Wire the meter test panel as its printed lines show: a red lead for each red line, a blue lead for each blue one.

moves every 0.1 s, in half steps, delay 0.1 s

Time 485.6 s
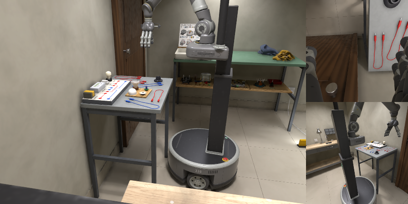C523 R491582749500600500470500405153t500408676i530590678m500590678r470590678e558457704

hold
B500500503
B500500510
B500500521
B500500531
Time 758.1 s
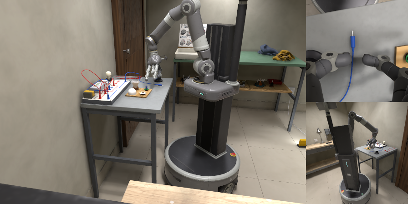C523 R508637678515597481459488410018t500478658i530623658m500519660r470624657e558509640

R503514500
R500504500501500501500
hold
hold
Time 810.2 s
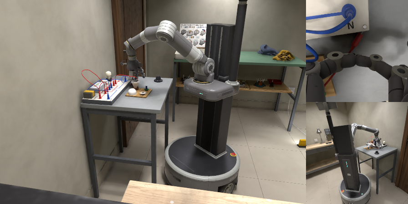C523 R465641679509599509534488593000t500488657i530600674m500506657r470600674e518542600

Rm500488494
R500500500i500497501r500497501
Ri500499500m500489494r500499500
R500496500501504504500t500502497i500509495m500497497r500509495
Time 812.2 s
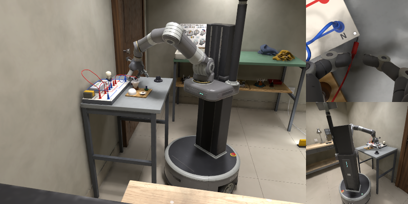C523 R462640680480595524565495576018t500478658i530621661m500520660r470625657e527543585

R501516499500504500500
R501516499500504500500i500503497
R501518499
R499522499500502500500i500503497
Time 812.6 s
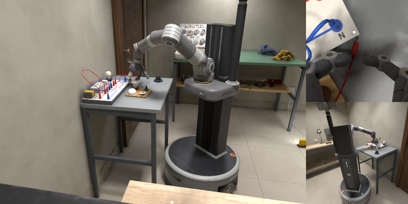C523 R462644680481595524567495574018t500478658i530619662m500520660r470625657e526545584

R500518500i500503497
R500512500i500506494
R500506500
hold
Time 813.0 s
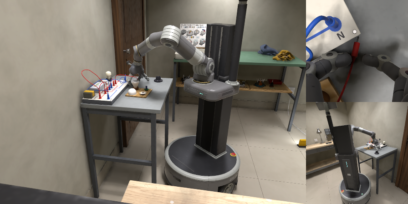C523 R462647680481595525568495573018t500478658i530618663m500520660r470625657e524547584

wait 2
R501500501t500505500m500495500
R503500503
Rm500495500
Rt500504500m500495500
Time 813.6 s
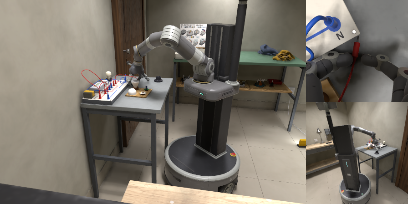C523 R463647680481595525568495573012t500481658i530619662m500516660r470625657e524547584

Rm500495500
Rt500504500m500495500
Rt500500499m500499499
Rt500502498i500505496m500495497r500498502
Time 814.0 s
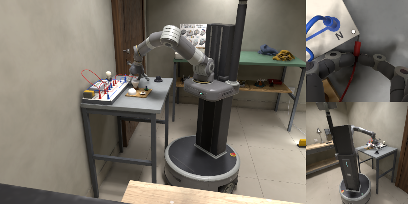C523 R463647680481595525568495573005t500484659i530619662m500512661r470625657e524547584

Rt500505497i500501499m500492496r500494505
Rt500506497i500496503m500490496r500493506
Ri500492506m500491495r500492506
Ri500494505r500492506
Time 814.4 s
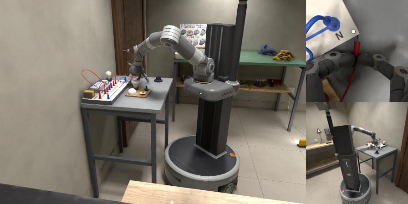C523 R463647680481595525568495573004t500484658i530617664m500511660r470620661e524547584

Ri500497502m500491495r500492506
Ri500499501r500492505
Rr500492505
Rt500505497i500497502m500493496r500492505
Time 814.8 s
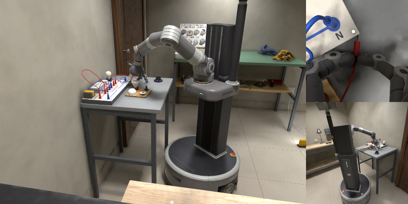C523 R463647680481595525568495573004t500484659i530609669m500511660r470608669e524547584

Ri500498501m500494497r500492505
R499502501t500504498i500499500r500493504
R496504501i500501499m500495498r500496502
Ri500499500r500498501
Rm500496498
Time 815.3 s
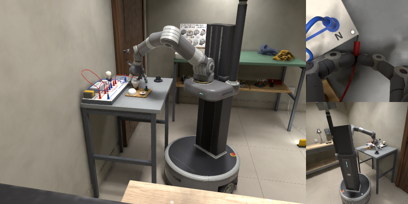C523 R463647680481595525568494573004t500484659i530607670m500511660r470606671e524547584

Rt500503498i500499500r500498501
Rr500499500
Ri500502499r500500499
Rr500501499
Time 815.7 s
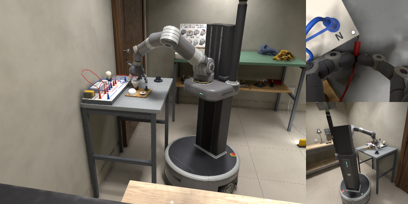C523 R462647680481595525568494573004t500484659i530606671m500511660r470607670e524547584

Rt500504498i500503498m500495498r500502499
Rt500506496i500501499m500491495r500500501
R499500501t500509495i500497502m500487493r500496503
R501500501500498500500t500510494i500492504m500486492r500492505
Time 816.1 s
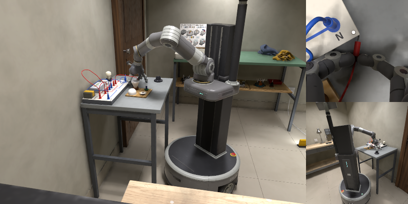C523 R462647680481595525568495573004t500484659i530608669m500511660r470609668e524547584

R503500500499498499500i500492505
R506496497496496496500i500493504r500492504
R509492495496494493500i500494503r500493504
R510486496493488487500r500493504
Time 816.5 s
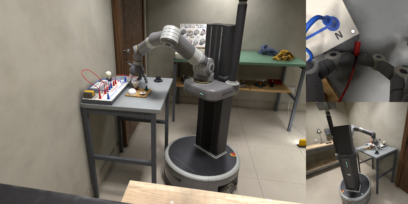C523 R463647680483596523566494574004t500484659i530600674m500511660r470604672e524546585

R510482496489482477500i500497501r500494503
R507478502487476469500
R503476503484470463500
R497476506480466458500
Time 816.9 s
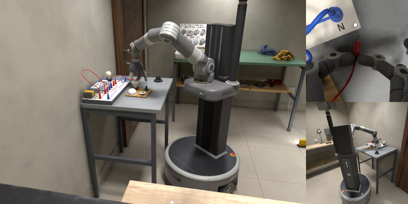C523 R466643679496599515555490583004t500484659i530595676m500511660r470596676e522542592

R490478510481466457500
R487484510484472463500
R487488507485478470500
R491492505489484480500
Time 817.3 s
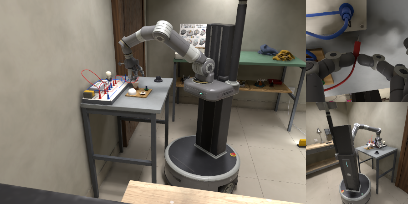C523 R464638680523597504529489595004t500484659i530595676m500511660r470596676e513543608

R496496504495490489500
R499498501497496494500
hold
hold
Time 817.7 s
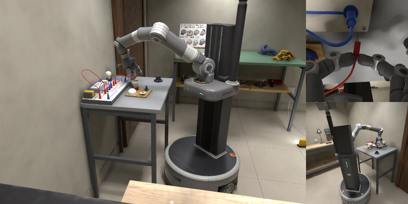C523 R463637681533594502520491598004t500484659i530595676m500511660r470596676e509545614

R501500499
hold
hold
hold
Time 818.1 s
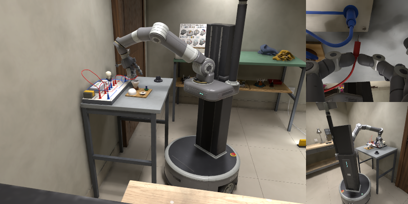C523 R463637681534594501520491598004t500484659i530595676m500511660r470596676e509545614

hold
hold
hold
R497502500500494500500i500499500m500485491r500499500
R492502500500490500500t500511493
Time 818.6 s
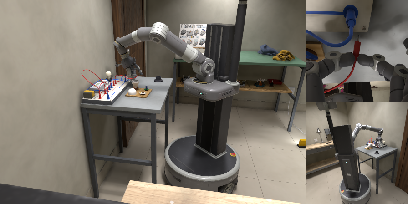C523 R463637681533594501520491598004t500484659i530595676m500511660r470596676e509545614

R487502501500492500500m500484491
R486500502
R484496504
R483490502
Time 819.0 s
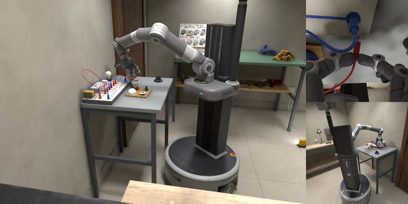C523 R461637682533594503515491599004t500484659i530594676m500511660r470594676e508546615

R482488504
R482490504
R480494502
R480496502
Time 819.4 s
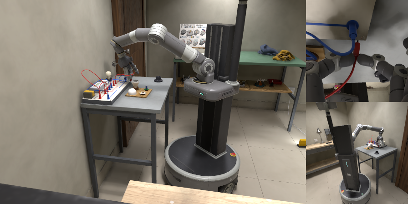C523 R456635682533594503515491599004t500484659i530594676m500511660r470594676e506548618

R483500502
R487500504
R493500501
hold
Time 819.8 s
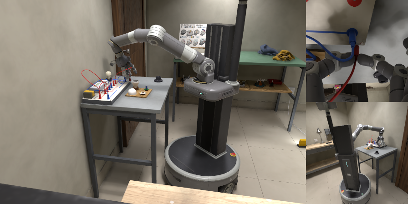C523 R453635683534594503515491599004t500484659i530594676m500511660r470595676e504550619

hold
hold
R501496499t500513492i500501500m500481488
R504490499t500515490m500478485
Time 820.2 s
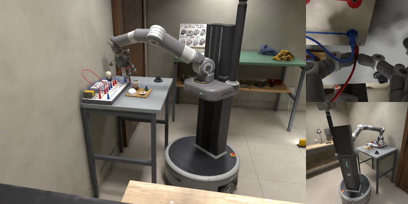C523 R453635683533594503515491599004t500484659i530594676m500511660r470595676e504550619

R504486499t500516490m500477485
R503480500i500499500
R500462500
R499446501e510486502
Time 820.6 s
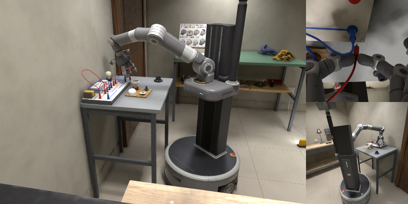C523 R454632683533594503515492599004t500484659i530595676m500511661r470595676e506548619

R496440504501506501500
R488442508501514504500
R478458515500526508500
R466474519500540511500
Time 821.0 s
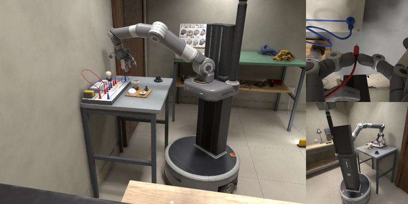C523 R452619684532595502520491598004t500484659i530594676m500511661r470595676e508545621

R450490517500554511500
R442498511498562513500
R442506503495558513500
R446512496496548510500
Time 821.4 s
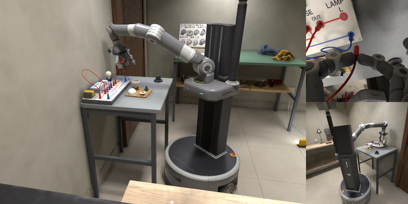C523 R442616687522597492556494582004t500484659i530594676m500511661r470595676e503550630

R459526492496536507500
R473542492497522506500
R489548497500510503500
R496548498
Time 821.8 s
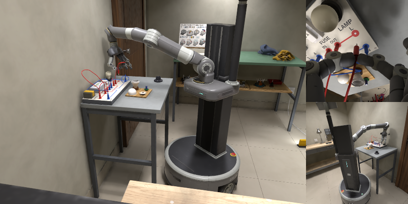C523 R432623685513598484578500563004t500484659i530594676m500511661r470595676e498558632

R500536500e492520488
R500520500499500501500
R501510499
hold
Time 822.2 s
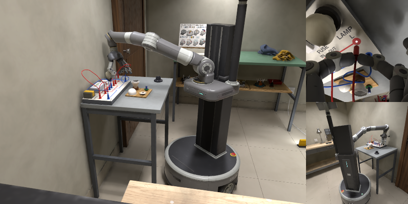C523 R432630685513598483578500562004t500484659i530594676m500511661r470595676e497561631

hold
hold
hold
hold
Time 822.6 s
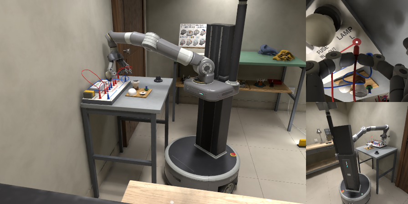C523 R432630685513598483578500562004t500484659i530594676m500511661r470595676e497561631

hold
hold
hold
hold
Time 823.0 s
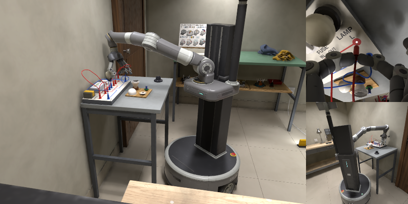C523 R432630685513598483578500562004t500484659i530594676m500511661r470595676e497561631

hold
hold
hold
R500502500
R500504500499500501500t500520486m500471478
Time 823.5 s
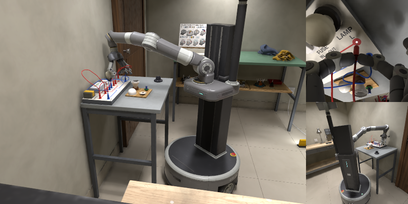C523 R432630685513598483578500562004t500484659i530594676m500511661r470595676e497561631

R503506500t500521486m500469477
R503504500497500500500t500521485
R500506500m500469476
R500510500
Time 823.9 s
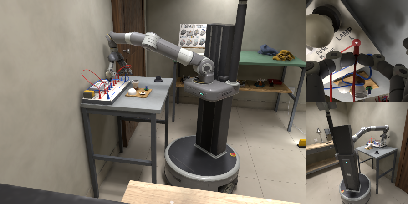C523 R432631685512598482578501562003t500485659i530594676m500511661r470595676e497561631

R501510499
R501508499
hold
R500504500
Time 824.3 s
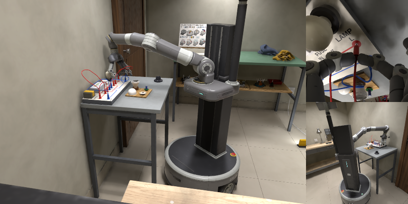C523 R432633685512598482578502562003t500485659i530594676m500511661r470595676e496562631

hold
hold
R500508500
R499512501
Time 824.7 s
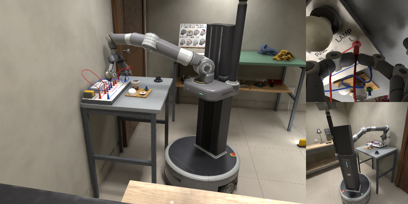C523 R432633685512598482578502562003t500485659i530594676m500511661r470595676e496562631

R499516501501502499500
R499516501
R500520500501500499500
R501524501
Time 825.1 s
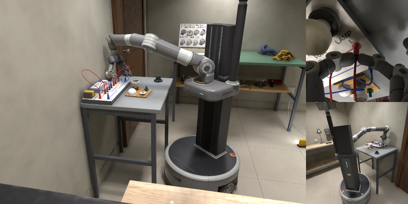C523 R432635686512598482579501562004t500485659i530594676m500511661r470595676e496563631

R500524500
R500520500
R500522500
R500522500500500497500
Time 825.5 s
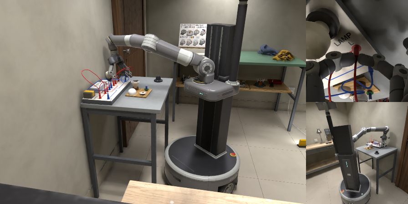C523 R432636686512598483579501562004t500485659i530594676m500511661r470595676e495564631

hold
hold
hold
hold
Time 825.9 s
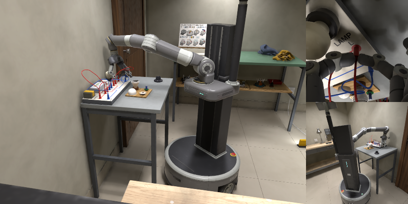C523 R432636686513598483579501562004t500484659i530594676m500511661r470595676e495564631

hold
R500510500500500500500t500520486i500502500m500470478r500502499
R500500500t500510493i500511495m500483488r500512494
R500498500t500496499i500521488m500502497r500520489
R500496500t500490499i500517490m500513499r500522486
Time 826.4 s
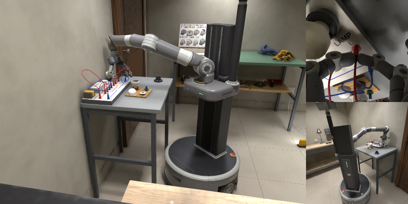C523 R432636686513598482579501562004t500484659i530601673m500511661r470602673e496563631

R500488500t500488500i500516489m500515500r500518487
R500478500t500491500i500513490r500512491
R500460500t500496500m500504501
R500440500
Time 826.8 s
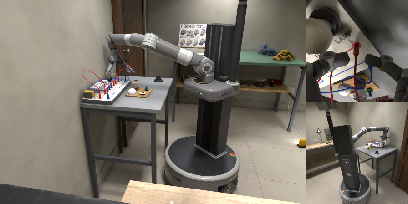C523 R432632686513598483579501562028t500474658i530622659m500525660r470624657e496562631

R500422500
R500410500
R500404500
R500404500r500502498
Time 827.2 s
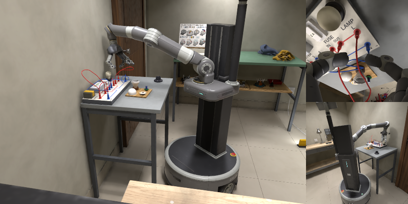C523 R432614686513598483579501562028t500473658i530625657m500525660r470623658e499555635

R501410501
R504420502
R515436505501502501500
R531456509503504503500e519470479
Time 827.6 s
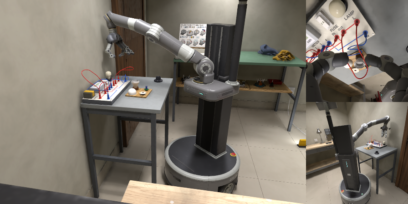C523 R433595686512598483579501562028t500473658i530625657m500524660r470623659e503550643

R552476514506506503500
R565490519510508504500
R580496523511512506500
R593498528514514506500
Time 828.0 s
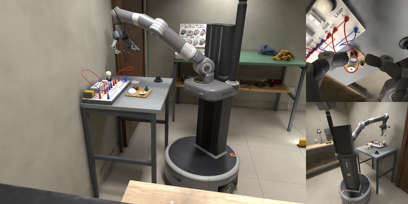C523 R447590690507599489583501556028t500473658i530625657m500524660r470623659e512538629

R597500529514514506500
R590500528514512506500
R573500525513510505500e532482456
R549500514508506503500e518494469
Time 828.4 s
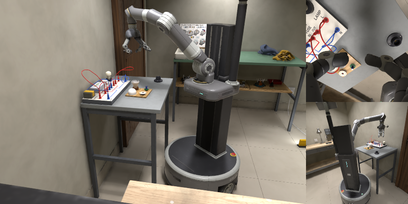C523 R465590696501600497588501548028t500473658i530625657m500524660r470623659e520531619

R527500508
R510500504501502499500
hold
hold
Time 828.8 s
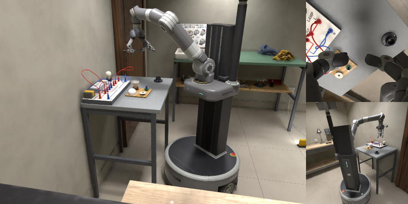C523 R470590698499600499589501546028t500473658i530625657m500524660r470623659e523530615

hold
hold
hold
hold
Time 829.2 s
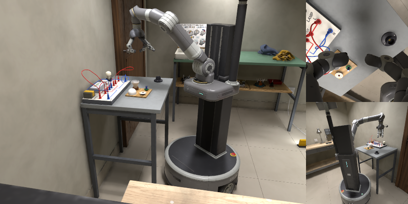C523 R470590698500600500589500546028t500473658i530625657m500524660r470623659e523530615

hold
hold
hold
hold
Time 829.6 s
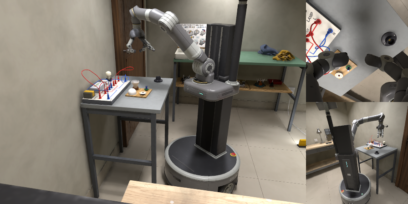C523 R470590698500600500589500546028t500473658i530625657m500524660r470623659e523530615

done
